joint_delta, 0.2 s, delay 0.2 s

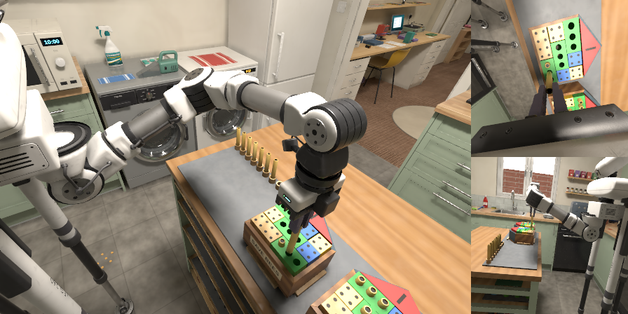R joints -1 114 79 89 66 101 -1, 586 -379 214, 0 0 -100, 100 -1 0, 13. Torso joints 607. Base. Camera 316 -536 606, 45 63 -63, 83 -55 4

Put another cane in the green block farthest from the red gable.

R497495504507504494499494
